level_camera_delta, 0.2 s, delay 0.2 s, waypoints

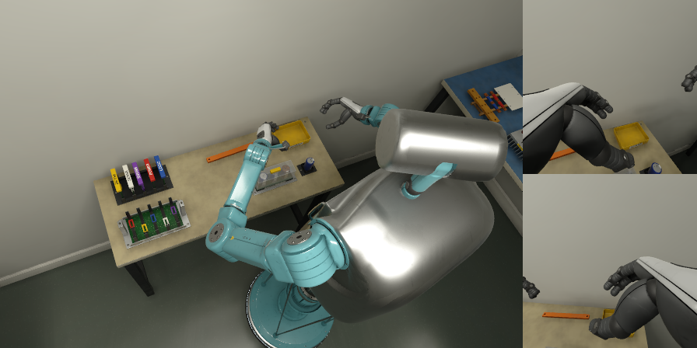R 361 1134 821, -66 74 -11, -17 0 98, 51, tips 15 14 124, 24 80 126, 6 80 125. L 197 1174 751, 65 71 28, 40 0 -92, 72, tips 15 -4 125, 21 -90 126, 4 -90 125. Base. Camera 1536, 10 88 46, 99 -11 0

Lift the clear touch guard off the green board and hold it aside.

R500528500500500500501t500500500i500500500m500501500 L500527500500500500499t501500500i500501500m500499500 B501500500
